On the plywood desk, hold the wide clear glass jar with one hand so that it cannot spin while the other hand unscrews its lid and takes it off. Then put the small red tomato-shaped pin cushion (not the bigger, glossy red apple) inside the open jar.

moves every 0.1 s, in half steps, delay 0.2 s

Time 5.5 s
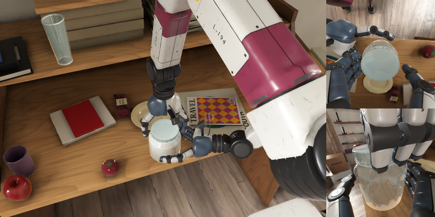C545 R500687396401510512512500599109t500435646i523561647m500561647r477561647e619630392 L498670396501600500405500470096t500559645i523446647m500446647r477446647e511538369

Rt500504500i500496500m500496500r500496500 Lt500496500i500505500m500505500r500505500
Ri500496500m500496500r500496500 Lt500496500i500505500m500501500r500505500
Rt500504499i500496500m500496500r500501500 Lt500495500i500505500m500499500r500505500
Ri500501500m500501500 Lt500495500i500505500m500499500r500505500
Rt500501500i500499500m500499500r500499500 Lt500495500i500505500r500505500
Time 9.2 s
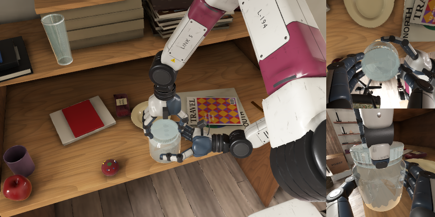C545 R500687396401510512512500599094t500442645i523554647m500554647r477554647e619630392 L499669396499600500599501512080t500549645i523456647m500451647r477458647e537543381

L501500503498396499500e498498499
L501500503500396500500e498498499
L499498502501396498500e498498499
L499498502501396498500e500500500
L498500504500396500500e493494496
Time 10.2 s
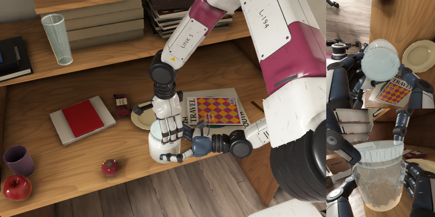C545 R500687396401510512512500599094t500442645i523554647m500554647r477554647e619630391 L499669396500600499453500588080t500549645i523456647m500451647r477458647e538543381

L500500500502432501500e500500500
L500496500500462500500
L498492499
L499492502
hold
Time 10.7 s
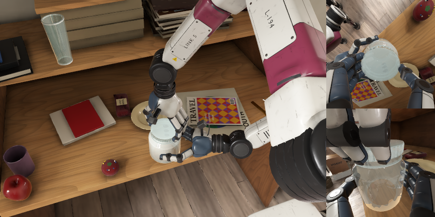C545 R500687396401510512512500599094t500442645i523554647m500554647r477554647e619631392 L499668396500600500411500545080t500549645i523456647m500451647r477458647e542545382

L500500500
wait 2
L500494500
Rt500542496i500479500m500479500r500480500 L497486501
L491474505
L479468512
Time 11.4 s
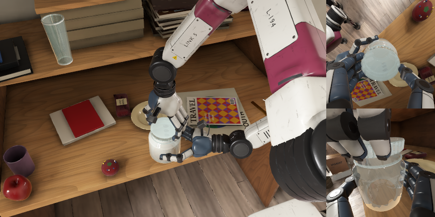C545 R500687396401510512512500599094t500442645i523554647m500554647r477554647e619631392 L499667397500600500411500546080t500549645i523456647m500451647r477458647e543544382

L451476527
L424492541
L410506547
L408514546
L410532534
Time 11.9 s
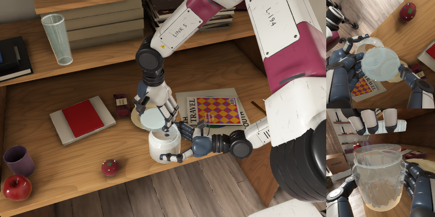C545 R500687396401510512512500599094t500442645i523554647m500554647r477554647e619631392 L489661402500600500411500546080t500549645i523456647m500451647r477458647e539545382

L417552515
L430572493
L445584475
L458590473
L469588478
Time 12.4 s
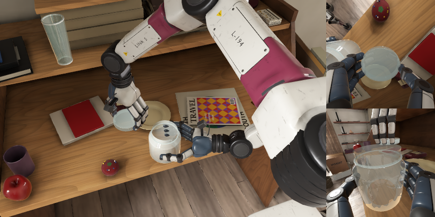C545 R500687396401510512512500599094t500442645i523554647m500554647r477554647e619631392 L467672408500600499411501546080t500549645i523456647m500451647r477458647e521562383

L482574487
L494554495
L501534498
L500520500
L500510500
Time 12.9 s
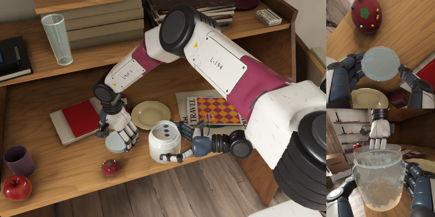C545 R500687396401510512512500599094t500442645i523554647m500554647r477554647e619631392 L460692403500600499411501546080t500549645i523456647m500451647r477458647e512579380

hold
hold
L500498500t500469495i500518498m500517499r500517498
Lt500489500i500506500m500506500r500506500
L500498500t500501500i500499500m500499500r500499500
L500496500t500502500i500498500m500498500r500498500
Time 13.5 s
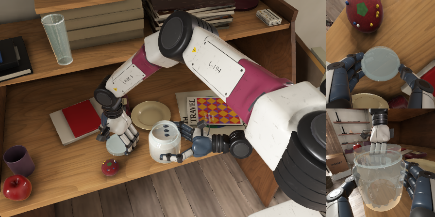C545 R500687396401510512512500599094t500442645i523554647m500554647r477554647e619631392 L460695403500600500411500546080t500549645i523456647m500451647r477458647e511581380

L500490500t500503500i500497500m500497500r500497500
L500486500t500503500i500496500m500496500r500496500
L500482500t500509500i500487500m500490500r500485500
L499478497t500507500i500489500m500493500r500488500e507484504
L496466485t500505500i500493500m500497500e506468501
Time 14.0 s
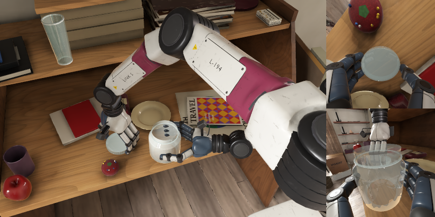C545 R500687396401510512512500599094t500442645i523554647m500554647r477554647e619631392 L460693403500600500411500546088t500553645i523453647m500448647r477454647e512579380

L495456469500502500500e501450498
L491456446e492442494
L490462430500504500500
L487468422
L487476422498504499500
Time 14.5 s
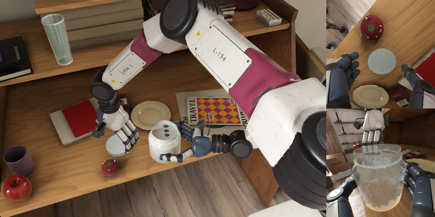C545 R500687396401510512512500599094t500442645i523554647m500554647r477554647e619630392 L458683397500600500412499547099t500559645i523443647m500442647r477443647e512568380

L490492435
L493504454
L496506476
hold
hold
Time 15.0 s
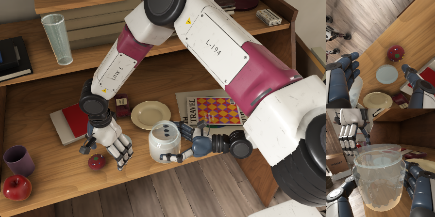C545 R500687396401510512512500599094t500442645i523554647m500554647r477554647e619631392 L456679379500600500413500549100t500559645i523443647m500442647r477443647e505558374

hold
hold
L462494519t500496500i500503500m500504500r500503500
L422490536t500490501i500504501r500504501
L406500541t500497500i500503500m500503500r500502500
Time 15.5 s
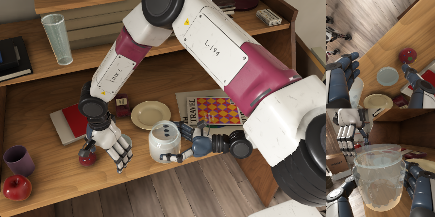C545 R500687396401510512512500599094t500442645i523554647m500554647r477554647e619631392 L456679378500600500413500549100t500559645i523443647m500442647r477443647e504558374

L415510537t500490501i500505501m500505501r500504501
L448508524t500479499i500511500m500511501r500511500
Lt500498500i500501500m500503500r500501500
Lt500491500i500506500m500506500r500506500
Lt500513499i500494499m500494499r500494499
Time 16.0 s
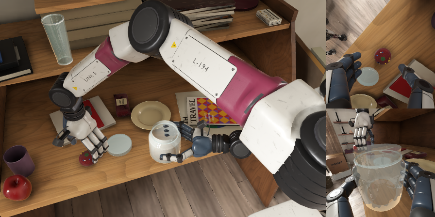C545 R500687396401510512512500599094t500442645i523554647m500554647r477554647e619631392 L437679387500600499413501549082t500548646i523449648m500449647r477448648e497572371

Lt500511499
hold
hold
Lr500499500
hold
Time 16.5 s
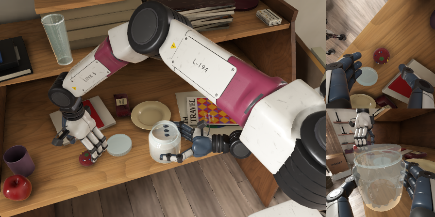C545 R500687396401510512512500599094t500442645i523554647m500554647r477554647e619631392 L436679387500600500413500549088t500553645i523447647m500447647r477447647e497572371

L497506501t500493500i500505500m500505500r500505500
L496522500t500494500
L496536500i500505500m500505500r500505500
L497546501i500505500m500505500r500505500
L497546501i500505500m500505500r500505500
L498538499t500499500i500505500m500505500r500505500
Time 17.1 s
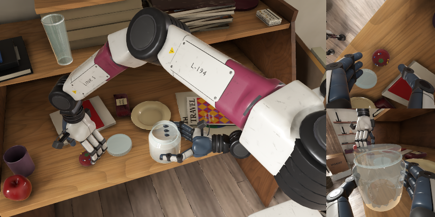C545 R500687396401510512512500599094t500442645i523554647m500554647r477554647e619631392 L436683387500600500413500549082t500550645i523451646m500451646r477450647e496576370

L500528500t500497500i500505500m500505500r500505500
L500520500t500496500i500505500m500505500r500505500
L500512500t500496500i500505500m500505500r500505500
L500506500t500496500i500505500m500505500r500505500
Lt500496500i500505500m500505500r500505500
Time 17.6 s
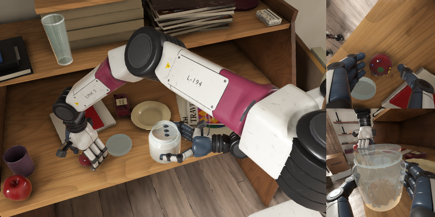C545 R500687396401510512512500599094t500442645i523554647m500554647r477554647e619631392 L436692387500600500413500549073t500548645i523458646m500457646r477457647e495584369

Lt500495500i500505500m500505500r500505500
Lt500495500i500505500m500505500r500505500
Lt500495500i500505500m500505500r500505500
Lt500495500i500505500m500505500r500505500
Lt500495500i500505500m500505500r500505500
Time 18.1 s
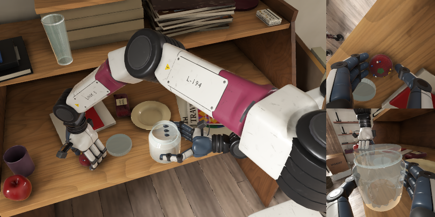C545 R500687396401510512512500599094t500442645i523554647m500554647r477554647e619631392 L436693387500600500413500549059t500542645i523465646m500465646r477465647e495584369

Lt500495500i500505500m500505500r500505500
Lt500500501i500505500m500499500r500505500
Lt500501500i500505500m500499500r500505500
Li500505500r500505500
Li500505500r500505500
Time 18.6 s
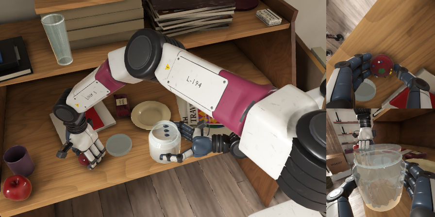C545 R500687396401510512512500599094t500442645i523554647m500554647r477554647e619631392 L436693387500600500413500549054t500539645i523472647m500467647r477471647e494584369

Li500505500r500505500
Li500505500r500505500
Li500499500r500505500
Lt500498500i500501500m500501500r500501500
Lt500489499i500504499m500505499r500503499
Lt500482496i500509497m500509498r500507497
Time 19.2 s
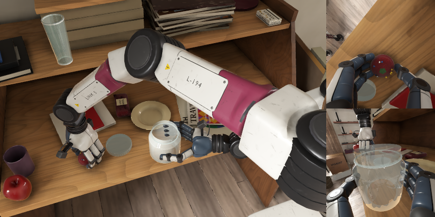C545 R500687396401510512512500599094t500442645i523554647m500554647r477554647e619631392 L436693387500600500413500549056t500540645i523477647m500467647r477478647e494584369

Lt500479496i500510497m500510498r500510497
Li500511497r500510497
Lt500480496i500512497m500510499r500512497
R500500500e514518489
Rt500543495i500480499m500480499e525534481 Li500512497
Re527536477
Re522534477
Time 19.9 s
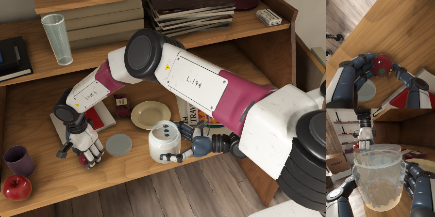C545 R500687396401510512512500599094t500442645i523554647m500554647r477554647e621632391 L436693387500600500413500549046t500535645i523479646m500471646r477480646e495584369

Re519532474
Re516528472
Re513526473
Re511522474
R502492501501502498500 L500494500
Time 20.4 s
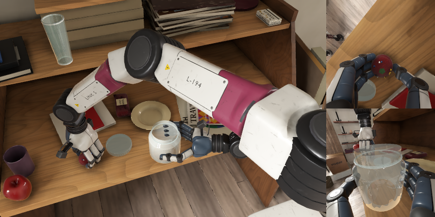C545 R500687396401511512512500599094t500442645i523554646m500554646r477554647e626640385 L436693387500600500413500549045t500535645i523480646m500472646r477480646e494584369

R504478502502502492500 L500486500
R505466498506500483500 L506466501502502496500
R510460498509498473500e531552419 L515444501503506490500
R518464504512498466500 L530432502508516479500
R522472513511502463500 L545432504514528467500
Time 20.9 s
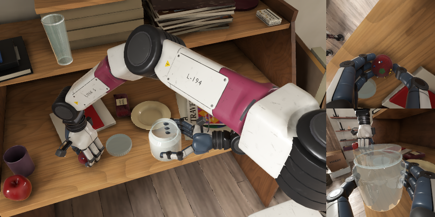C545 R501683396402517513512497599094t500442645i523554646m500554646r477554647e632647378 L436690387501600500413501549045t500535645i523480646m500472646r477480646e495581369

R519476511511502463500e484508463 L560442505518534458500
R514476507511502463500e486494506 L571452506522536455500
R508472502511500468500e499468584 L570462507523532458500
R508480502509500473500e507446632 L559468507521526466500
R511492505508502475500e499442611 L549474504520522472500
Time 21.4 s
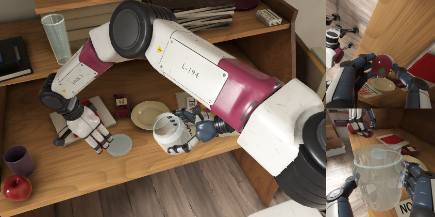C545 R506677398413547515508483598094t500442645i523554646m500554646r477554647e632653364 L450673388531595510430515570045t500535645i523480646m500472646r477480646e489566364

R513496504506500474500e486454569 L552474503523522471500
R511490501509498469500e474458545 L564468505528524465500
R512492503510498462500e463450544 L577466506535526461500e481506480
R512492503510500462500e456434550 L581470508540526459500
R512494503510500465500e455430547 L583480512537522465500
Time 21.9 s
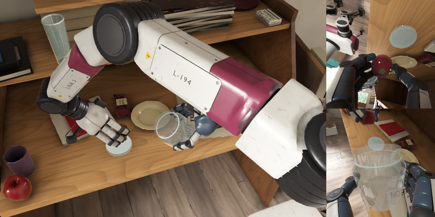C545 R509674399428566521503473596094t500442645i523554646m500554646r477554647e631641387 L466665390559578519453515587045t500535645i523480646m500472646r477480646e484564358

R510494503508498470500e460436536 L584496514526516475500
R507496504506498478500e468452524 L581510517514508485500
R505498503503500488500e483474512 L562518515
L542518509
L526514506
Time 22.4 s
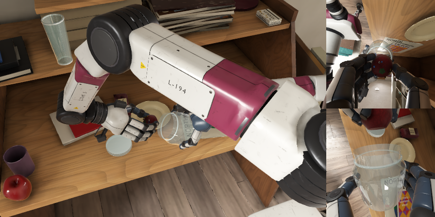C545 R512673400449582527494466594094t500442645i523554646m500554646r477554647e621626397 L488661394581554525471501596045t500535645i523480646m500472646r477480646e483565356

L516510503
hold
hold
hold
R500498500 Lt500489498i500506498m500505499r500506498
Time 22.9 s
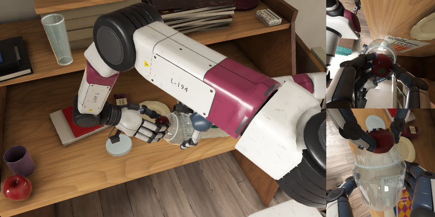C545 R513673400451583527494465594094t500442645i523554646m500554646r477554647e620625397 L495664395581553525471500596045t500535645i523480646m500472646r477480646e484566359

L498500499t500498500i500501500m500501500r500501500
Lt500501500i500499500m500499500r500499500
Lt500502500i500498500m500497500r500497500
Lt500503500i500496500m500496500r500496500
L498498499t500505500i500491500m500494500r500491500
L494496499t500514500i500478499m500488500r500479500
R500498500499500502500 L487490496t500511500i500481500r500482500
